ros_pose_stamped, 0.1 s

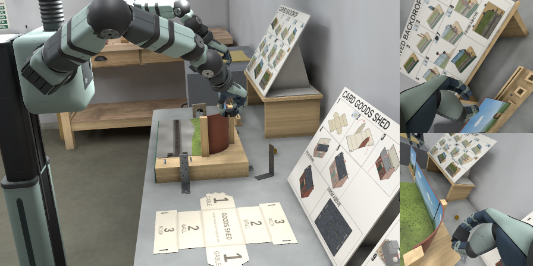R 545 -144 190, -13 29 -95, 91 42 0, 26, tips 13 17 104, 20 56 105, 5 56 105, -9 37 47. L 575 387 202, 3 15 -99, -100 1 -3, 20, tips 12 -23 104, 20 -55 105, 5 -56 105, -8 -33 55. Base. Camera 405 -1374 590, 4 94 -35, 100 -6 -5
right_pose: {position: {x: 0.5453, y: -0.1437, z: 0.1897}, orientation: {x: -0.533, y: -0.831, z: -0.087, w: 0.133}}
right_gripper: {position: 0.0257}
right_thumb: {thumb_x: 0.0131, thumb_y: 0.0173, thumb_z: 0.1045}
right_index: {index_x: 0.0195, index_y: 0.0556, index_z: 0.1054}
right_middle: {middle_x: 0.0053, middle_y: 0.0556, middle_z: 0.1052}
right_ring: {ring_x: -0.0086, ring_y: 0.0366, ring_z: 0.0468}
left_pose: {position: {x: 0.5753, y: 0.3871, z: 0.2021}, orientation: {x: -0.704, y: 0.706, z: 0.042, w: 0.061}}
left_gripper: {position: 0.0195}
left_thumb: {thumb_x: 0.0125, thumb_y: -0.0234, thumb_z: 0.1042}
left_index: {index_x: 0.0199, index_y: -0.0551, index_z: 0.1049}
left_middle: {middle_x: 0.0054, middle_y: -0.0560, middle_z: 0.1051}
left_ring: {ring_x: -0.0082, ring_y: -0.0334, ring_z: 0.0552}
base: {forward: 0.0000, left: 0.0000, turn_left: 0.000}

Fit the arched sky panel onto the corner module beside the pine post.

right_pose: {position: {x: 0.5456, y: -0.1436, z: 0.1896}, orientation: {x: -0.533, y: -0.831, z: -0.087, w: 0.133}}
right_gripper: {position: 0.0106}
right_thumb: {thumb_x: 0.0142, thumb_y: 0.0264, thumb_z: 0.1024}
right_index: {index_x: 0.0187, index_y: 0.0514, index_z: 0.1045}
right_middle: {middle_x: 0.0054, middle_y: 0.0516, middle_z: 0.1038}
right_ring: {ring_x: -0.0086, ring_y: 0.0367, ring_z: 0.0469}
left_pose: {position: {x: 0.5790, y: 0.4302, z: 0.1971}, orientation: {x: -0.704, y: 0.705, z: 0.052, w: 0.065}}
left_gripper: {position: 0.0196}
left_thumb: {thumb_x: 0.0126, thumb_y: -0.0233, thumb_z: 0.1042}
left_middle: {middle_x: 0.0054, middle_y: -0.0560, middle_z: 0.1050}
left_ring: {ring_x: -0.0082, ring_y: -0.0334, ring_z: 0.0553}
